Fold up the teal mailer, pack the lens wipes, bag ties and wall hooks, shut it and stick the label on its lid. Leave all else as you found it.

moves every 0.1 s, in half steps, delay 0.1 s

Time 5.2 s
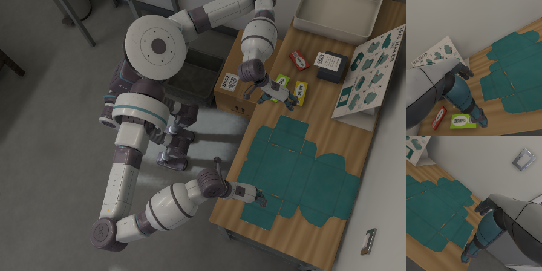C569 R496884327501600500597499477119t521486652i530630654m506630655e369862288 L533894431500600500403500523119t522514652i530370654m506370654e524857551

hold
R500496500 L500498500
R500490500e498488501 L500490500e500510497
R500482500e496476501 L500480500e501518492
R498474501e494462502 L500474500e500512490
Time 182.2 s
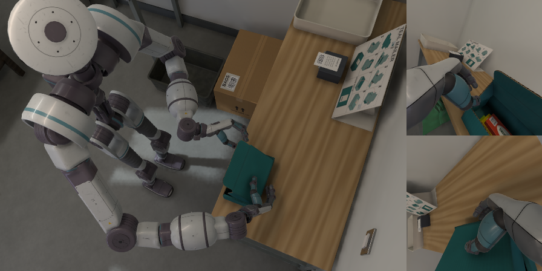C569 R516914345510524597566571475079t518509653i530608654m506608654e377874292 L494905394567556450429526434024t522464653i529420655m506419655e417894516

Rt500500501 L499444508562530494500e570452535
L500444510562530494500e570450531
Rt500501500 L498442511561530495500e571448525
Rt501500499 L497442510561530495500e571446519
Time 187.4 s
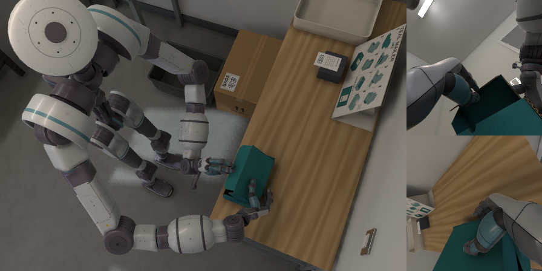C569 R514913342512522597561576475084t522505653i530610654m505610654e375873289 L482903359597487479512599495005t522457654i529430656m505432655e440894476

Rt498500500 L508514497503500508500t500501499i500499499m500497499
Rt499501500 L506512498506500515500t500504498i500494498m500493499
Rm499494499 L506510498511500525500t500508498i500492497m500490499
R498500504501500504500m500495500 L503506498514498532500t500510499i501490497m501489499e499496528
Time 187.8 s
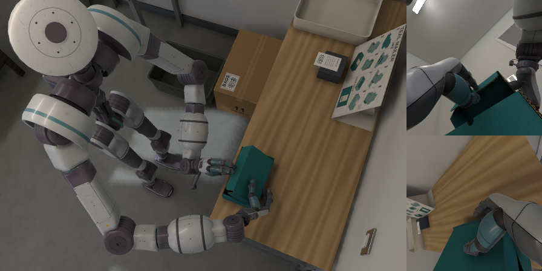C569 R513913342512522597560576475084t521505653i530610654m504608654e375873289 L483906359598495479505600498015t522460653i529423656m505426654e439895478

R500500503m500496500 L503502498514500532500t500505500i501493497m500494500
Rt500501500 Lt500500501i501498498m500499501
Rt500501500m501497500 L502504499502500506500i501502499m500502501
R498502501501498502500 Li500505500
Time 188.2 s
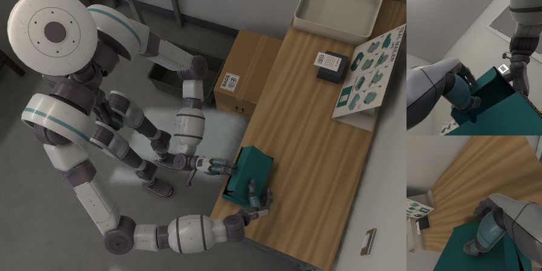C569 R514913342512522597559577475083t521505653i530610654m504608654e375872289 L483907359597513479488599505030t522466653i530414653m506417654e439894482

Rt500501500m501498500 L503504500501500502500m500503500
Lt500499500i500506500m500503500
Rm500499500 Li500506501m500503500
L504502499i500507501
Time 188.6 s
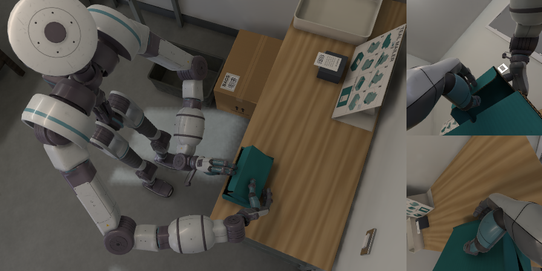C569 R513913342511522597559577476082t521506653i530610654m506608655e375872289 L483907359597513479488599505027t522465653i530415653m506420655e439894482

Rm500499500 Li500507500m500501499
Rm500499500 Li500507500m500499500
Rm500500499 Li500507499
Rm500501500
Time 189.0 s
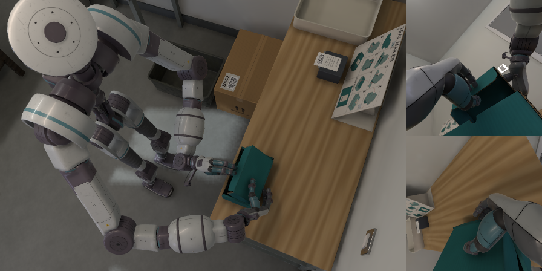C569 R513913342511522597559577476082t521506653i530610654m506608654e375872289 L483907358597513479488599505024t522464653i530418655m506421654e439894482

L501502502505500514500i500507498
R498502501 L500498503513500531500
R496502501499502498500 L498494501517500537500
L496494501517500537500i500503499
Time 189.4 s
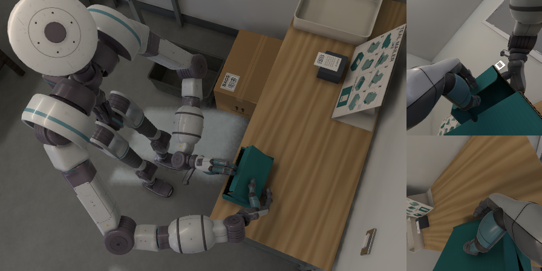C569 R513913342511522597559577476083t522506653i530610654m506610654e375872289 L483907359594528480474596510022t522464653i530423654m506420655e438894486

R496502501500500497500t499499500 L496496501516500538500i500501500e502496516
R494502499499500496500m499500500 L496498501516500535500
R493504500496500491500 L496506501509500523500i500499500
R491506502493500483500 L491518504i500498500
